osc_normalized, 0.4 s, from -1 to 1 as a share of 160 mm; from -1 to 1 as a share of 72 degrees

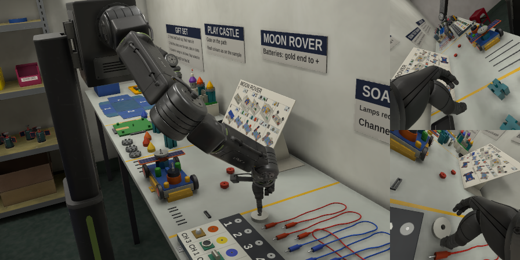R 362 -348 856, 0 1 -100, 49 87 1, 62, tips 13 2 105, 20 77 105, 5 76 105, -8 34 55, -18 33 50. L 388 357 981, 0 0 -100, -17 98 0, 42, tips 12 -12 105, 20 -66 105, 5 -66 105, -9 -34 55, -18 -33 50. Base. Camera -120 -1171 1451, 32 88 -35, 92 -38 -9

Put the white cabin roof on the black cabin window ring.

[-0.002, 0.001, -0.016, -0.002, 0.000, 0.005, -0.53, 0.000, 0.000, 0.000, 0.000, 0.000, 0.000, 0.000, 0.000, 0.000, 0.000, 0.000, 0.000, 0.000, 0.000, 0.000, 0.000, 0.000, 0.000, 0.000, 0.000, 0.000, -0.04, 0.000, 0.000, 0.000, 0.000, 0.000, 0.000, 0.000, 0.000, 0.000, 0.000, 0.000, 0.000, 0.000, 0.000, 0.000, 0.000, 0.000, 0.000]
